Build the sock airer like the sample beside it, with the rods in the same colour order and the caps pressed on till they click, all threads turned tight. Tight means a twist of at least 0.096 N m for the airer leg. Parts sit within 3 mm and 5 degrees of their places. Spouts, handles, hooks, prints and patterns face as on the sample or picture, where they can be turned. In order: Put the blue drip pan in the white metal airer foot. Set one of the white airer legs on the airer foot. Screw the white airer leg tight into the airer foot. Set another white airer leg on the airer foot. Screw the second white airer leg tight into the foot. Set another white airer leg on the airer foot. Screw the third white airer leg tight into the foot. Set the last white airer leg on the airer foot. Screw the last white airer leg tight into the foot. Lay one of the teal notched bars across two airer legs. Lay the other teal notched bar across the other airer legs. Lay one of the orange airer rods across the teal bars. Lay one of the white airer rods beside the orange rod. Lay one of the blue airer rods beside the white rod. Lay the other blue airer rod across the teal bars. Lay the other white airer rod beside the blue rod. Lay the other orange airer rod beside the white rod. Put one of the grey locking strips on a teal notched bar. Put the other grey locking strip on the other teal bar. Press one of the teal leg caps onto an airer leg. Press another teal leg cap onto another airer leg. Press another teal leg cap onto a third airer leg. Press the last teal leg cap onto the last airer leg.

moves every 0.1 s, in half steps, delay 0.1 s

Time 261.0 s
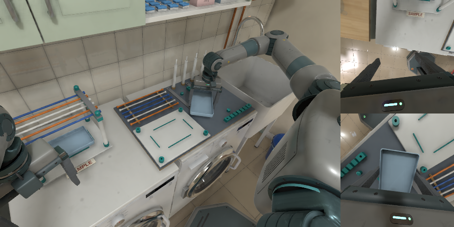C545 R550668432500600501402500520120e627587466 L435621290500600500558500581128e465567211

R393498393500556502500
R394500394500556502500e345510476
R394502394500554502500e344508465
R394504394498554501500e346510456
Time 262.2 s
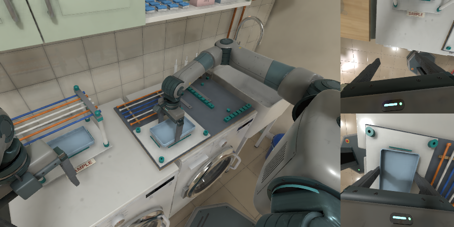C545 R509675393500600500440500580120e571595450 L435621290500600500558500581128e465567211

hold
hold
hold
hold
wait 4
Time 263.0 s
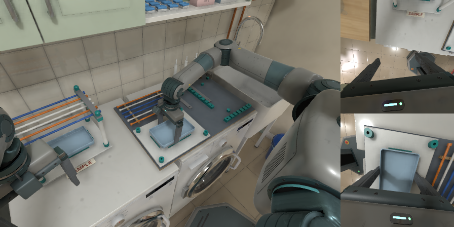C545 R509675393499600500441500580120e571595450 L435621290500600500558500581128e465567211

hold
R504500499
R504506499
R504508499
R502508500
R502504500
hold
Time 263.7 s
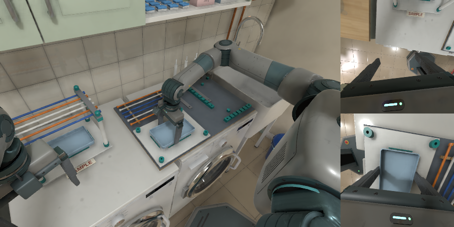C545 R509677393500600500441500580120e571596450 L435621290500600500558500581128e465567211

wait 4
R504498501
hold
hold
R504498501500500500509
hold
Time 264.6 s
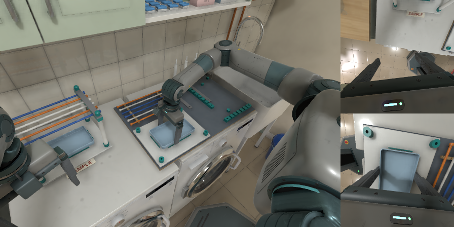C545 R509677393500600500441500580120e571596450 L435621290500600500558500581128e465567211

hold
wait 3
R502488500
R503476503
R504462509500504500500
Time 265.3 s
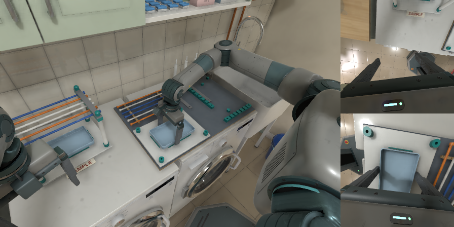C545 R509676393500600500441500580128e571595450 L435621290500600500558500581128e465567211

R509456521500512500500
R515456547500528500500
R524460578500544500491
R529466606498558500500
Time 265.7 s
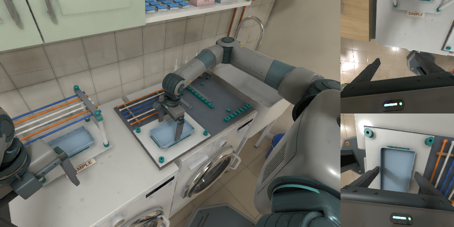C545 R510670397500600500448500585125e576592453 L435621289500600500558500581128e465567211

R535472624498568500481
R537476635500572500500
R540478638500574500482
R540480638500574500500e584488529
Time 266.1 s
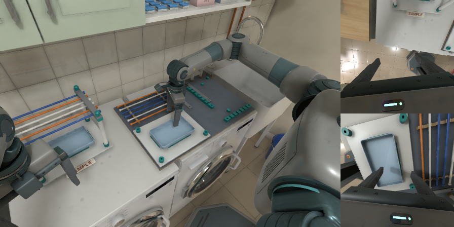C545 R515666416500600499481501598086e590590460 L435621290500600500558500581128e465567211

R540484640500574500481e582484526
R540486640502574499500
R540486640502574499481
R537484641502574500500
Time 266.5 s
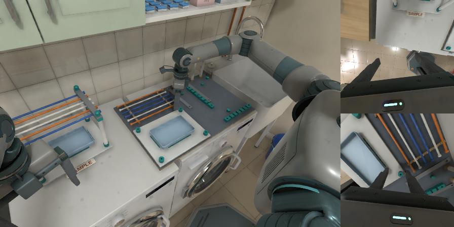C545 R521664438500600499522501598048e603588464 L435621290500600500558500581128e465568211

R537486641502574500500
R535488641502574500500
R532488638500572500500
R524488629500564500500
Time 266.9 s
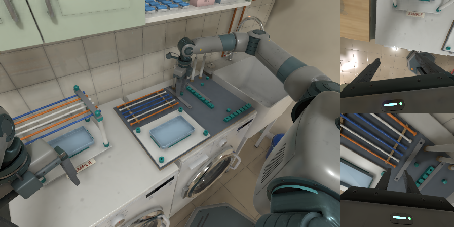C545 R526661460500600500559500581044e612587465 L435621290500600500558500581128e465568211

R513490614502552500500
R501494587502536499500
R494496558
R492498531
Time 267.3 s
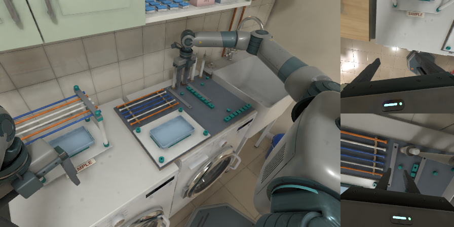C545 R528660478500600499579500561044e612587465 L435621290500600500558500581128e465568211

R495498513502502500500
hold
R502498500
hold
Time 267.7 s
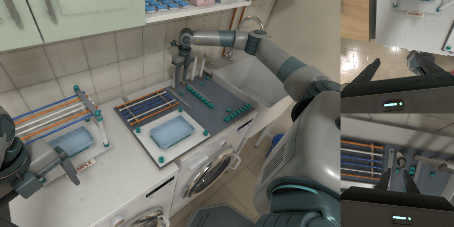C545 R527660481500600500580500560044e611588465 L435621290500600500558500581128e465568211

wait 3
R500498498
hold
hold
R497498503
R491498512
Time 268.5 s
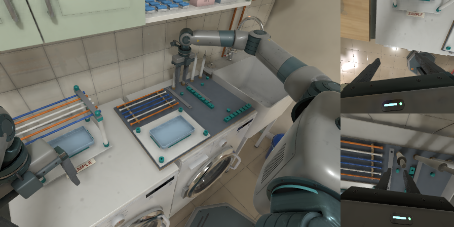C545 R526660481500600500580500560044e610588465 L435621290500600500558500581128e465568211

R481498526
R471498540
R466498547
R463498549
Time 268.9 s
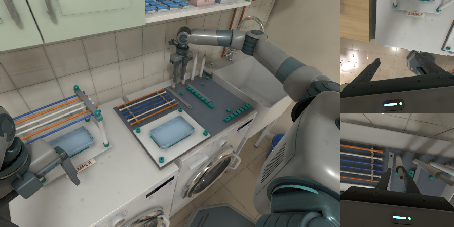C545 R522660486500600500580500560044e605588464 L435621290500600500558500581128e465568211

R470498540
R478498530
R487498517
hold
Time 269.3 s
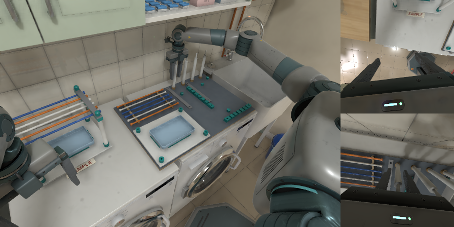C545 R518660492500600500580500560044e598588463 L435621290500600500558500581128e465568211

hold
R502498500
R502498500500500500470
hold
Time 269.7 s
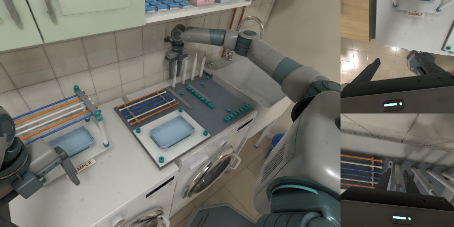C545 R518660492500600500580500560023e598588462 L435621290500600500558500581128e465568211

hold
R502498499
hold
R502498499502500500495
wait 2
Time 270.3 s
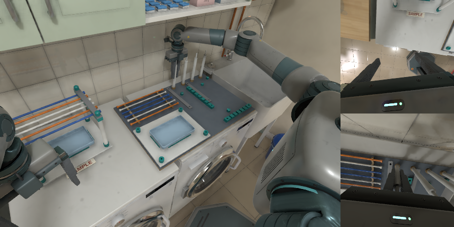C545 R518660492500600500580500560017e598588462 L435621290500600500558500581128e465568211

hold
R502486499
R500474498500498502500
R497462489500488502500
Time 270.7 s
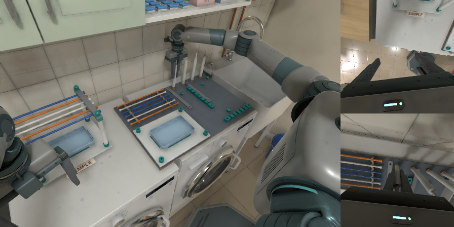C545 R518659492500600501580499560017e598587462 L435621290500600500558500581128e465568211

R492458475500474502500 L502498499
R479462452500448500500
R470468429500424500500
R462476412498404500500
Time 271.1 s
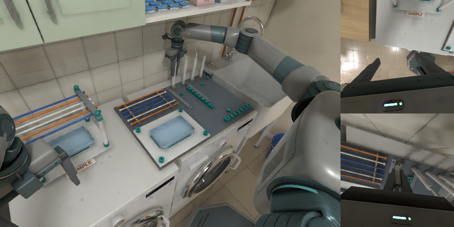C545 R515653486500600501564500577017e597585462 L435621290500600500558500581128e465568211

R459482406498396500500
R459486401498392500500
R457488399500392500500
R455490398500390500500
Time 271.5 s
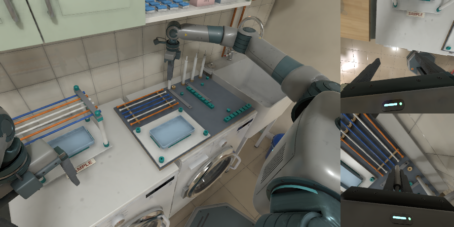C545 R508651471500600500512500599017e593584461 L435621290500600500558500581128e465568211

R455492398500390500500e451496482
R453494398498390500500e446494478
R455494398498392500500
R455494398498392500500
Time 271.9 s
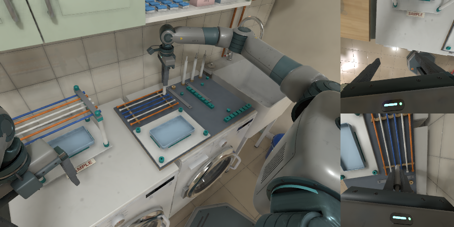C545 R500650455500600500454500589017e586583458 L435621290500600500558500581128e465568211

R455494398498390500500
R455494398498390500500
R455496398498390501500
R455496398500392502500
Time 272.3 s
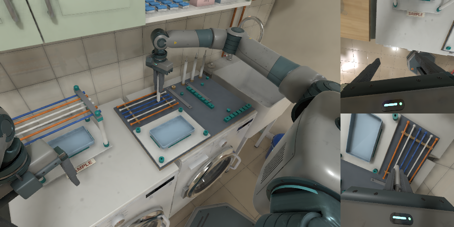C545 R493650439501600500412501547017e577583454 L435621290500600500558500581128e465568211

R455496400500392502500
R455496400500390502500
R457496401498390500500
R457498401498390500500
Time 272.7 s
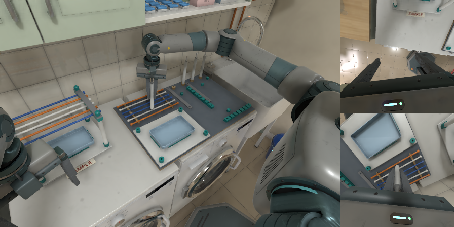C545 R485649423500600500401500489017e567583448 L435621290500600500558500581128e465568211

R457498401498390500500
R457498401500390502500
R456498403500392502500
R460504410500398502500
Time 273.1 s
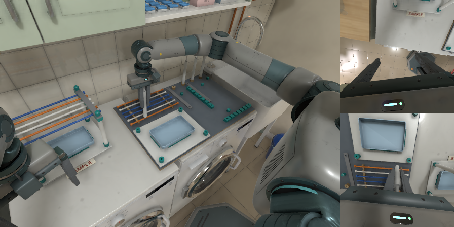C545 R478649408501600499424500435017e557584440 L435621290500600500558500581128e465568211

R464510419500408502500
R475516442500434502500
R486520466500460502500
R497516487
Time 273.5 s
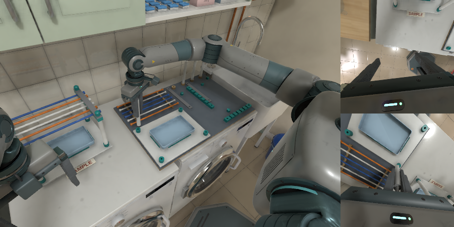C545 R473652397501600500457500410017e550585434 L435621289500600500558500581128e465568211

hold
R502502499
R502498499500498500500
R502498499
